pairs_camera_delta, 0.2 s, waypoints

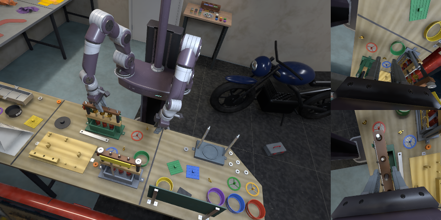R -370 -16 1132, 10 68 73, -25 73 -64, 36. L -48 105 1070, -39 59 71, 1 77 -63, 30. Base. Camera 1132, 13 -63 -77

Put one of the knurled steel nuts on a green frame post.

R: position x=+3 y=-11 z=-14 rotation rx=-0.1 ry=-0.1 rz=+0.1 | L: position x=+0 y=+0 z=+0 | base forward=+0 left=+0 turn_left=+0.0
